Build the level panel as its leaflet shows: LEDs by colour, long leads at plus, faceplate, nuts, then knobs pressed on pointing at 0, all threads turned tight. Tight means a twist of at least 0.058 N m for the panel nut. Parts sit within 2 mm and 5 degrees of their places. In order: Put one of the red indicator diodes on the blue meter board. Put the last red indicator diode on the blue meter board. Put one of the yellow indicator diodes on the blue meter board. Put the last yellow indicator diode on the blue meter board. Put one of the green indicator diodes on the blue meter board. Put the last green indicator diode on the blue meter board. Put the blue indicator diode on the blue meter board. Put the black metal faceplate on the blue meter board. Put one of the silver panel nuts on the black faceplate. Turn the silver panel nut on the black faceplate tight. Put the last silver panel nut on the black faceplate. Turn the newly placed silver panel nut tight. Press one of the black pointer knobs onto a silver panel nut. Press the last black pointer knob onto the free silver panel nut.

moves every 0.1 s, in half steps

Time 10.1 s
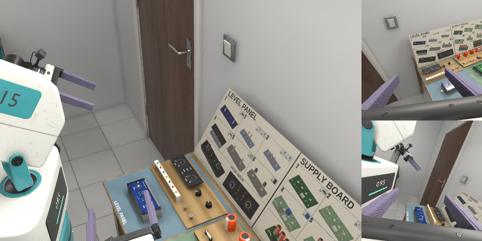C535 R460683427478507597596482522128e447747345 L424680545586550511514497401128e339714556

hold
B499500505
B496500519
B493500537
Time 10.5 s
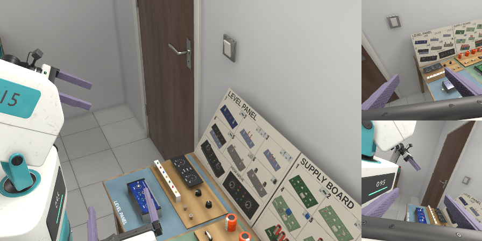C535 R459683430475507597595482526128e448747346 L419680546586550514518497402128e335714555

L496500501 B490500552
R500500503 B489499560
B488499560
B489499554
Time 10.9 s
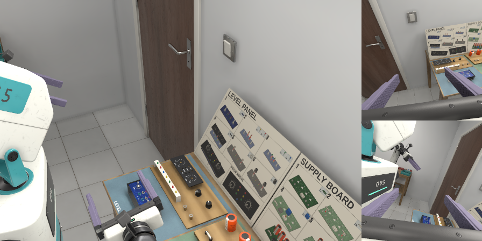C535 R454683444458507591589482542128e458747359 L394680551582550529535497406128e311714545

B492500542
B496500526
R502500499
L504500499
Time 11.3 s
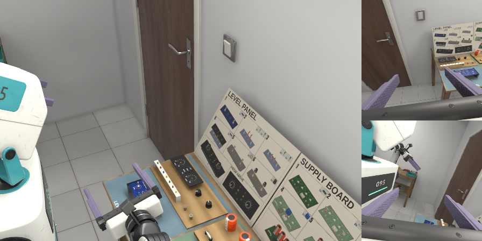C535 R452683449452507588586482548128e462746366 L384680551580550534541497409128e300714538

R500500497 L503500500
hold
hold
hold
R500506497497502500500 L517506502496500501460
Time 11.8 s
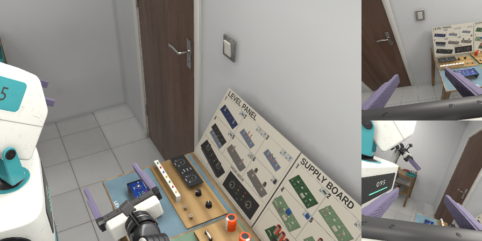C535 R452683448453507588586482548128e462747365 L385680551580550534541497409128e300714538

R499512496494502499500 L537514503491500502460
R498522491490504498500 L562524506487502503460
R497528490487504497500 L583534506484502506500
R497534487485506497500 L599540504482500507460
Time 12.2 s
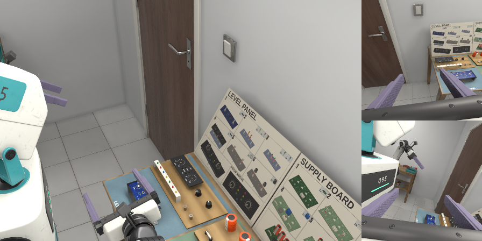C535 R451688447455513588587484547128e461746361 L398685552579555528540490409090e302709542

R496536485483506496500 L605544501484498508460e540444555
R494536484483506496500 L607546497485498510460e559442568
R493538485482504497500 L607548494486498511464e580446574
R494538484482504497500 L604552491490498513500e605460579
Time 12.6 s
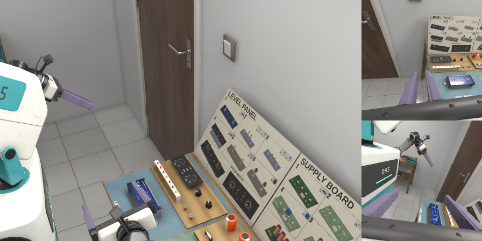C535 R450696443460526588589488544128e459745355 L421695552573565522542482411014e315696557

R494536484482504497500 L603554490493498514500
R493536482483504498500 L601558487495498512500
R490536482483504498500 L598562484496498514500
R490534482483504498500 L596564480500498513500
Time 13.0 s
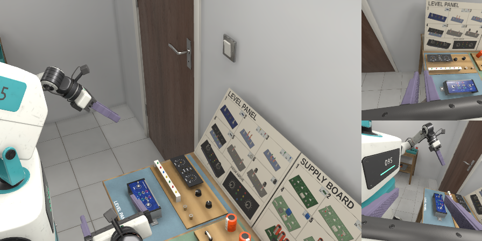C535 R449704440463538585590492543128e457743349 L443708549565574519545483412014e343695571

R493534482482504497500 L591568479503500513500
R492534481482504497500 L587574477505500512500
R491534479483504498500 L585578474506502511500
R491534479483504498500 L581580472508504509500
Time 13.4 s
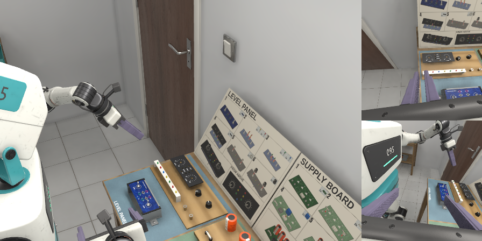C535 R447710436466548581591495541128e455741343 L460722545558579520546488412014e371702574

R491532479483504498500 L575580471509504508500e585532484
R489530481483502498500 L566578474511506507500e568530482
R490526482486502499500 L558570476509506505500e556528482
R494518487489502499500 L540554482507504502500
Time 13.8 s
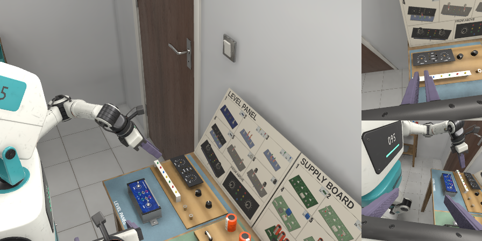C535 R445718431469559575592499539128e453739339 L476741538553581523543498410014e387709570

R498512491 L525534490504504499500
R497506497497500500500 L512514495502502499500
L503506497
hold
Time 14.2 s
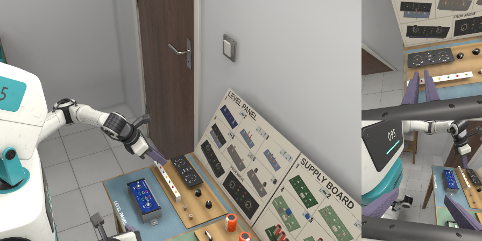C535 R444719430470561573593500538128e453739338 L480745536554581524541500409014e390711568

L500500500
L498500501500500500497
L497506503502500499500
L497512503
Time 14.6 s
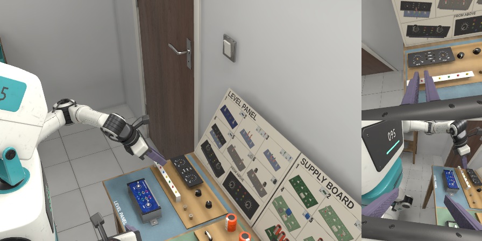C535 R444719430470561573593500538128e453739338 L479746537554580525541500409014e389711569

L495520504502500496500
L495524504502500493500
L497520503
L500512500500498497500
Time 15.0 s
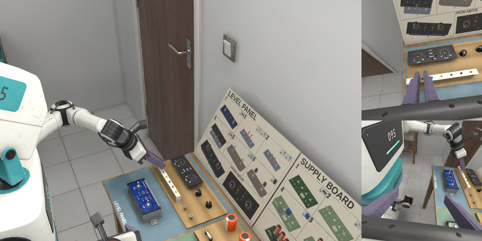C535 R444719430470561573593500538128e453739338 L479751537557578526542500409011e386713569

L500506500502498499500
hold
hold
L500500500500500500495
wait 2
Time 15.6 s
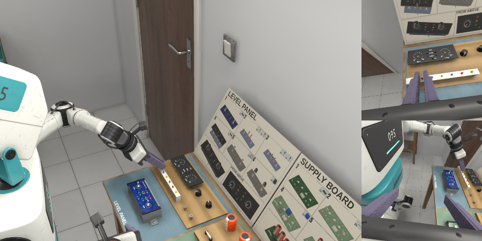C535 R444719430470561573593500538128e453739338 L479751537557578526542500409011e386714569

hold
L500498500
L500492500
L500482500
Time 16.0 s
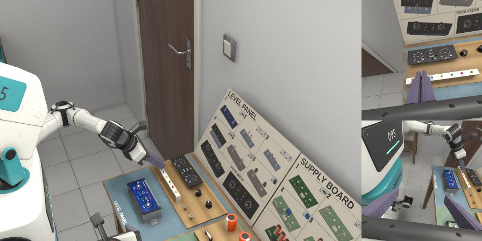C535 R444719430470561573593500538128e453739338 L479751537557578526542500409004e386714569

L500470500
L499462496
L495460481
L488464461
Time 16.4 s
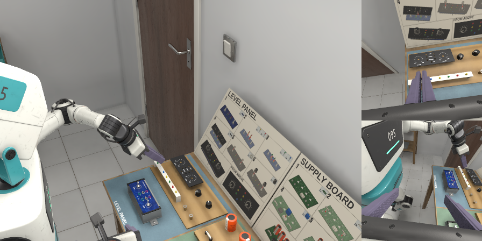C535 R444719430470561573593500538128e453739338 L478743536557578526542500409004e389711569

L478478435
L471490415
L469496406e565486472
L470500408e565462472
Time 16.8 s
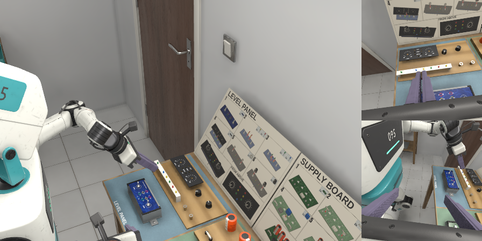C535 R444719430470561573593500538128e453739338 L472740518557578526542500409004e400710564

L475506422e555454475
L480512441e542460478
L489516468e523472486
L497514490e503486500
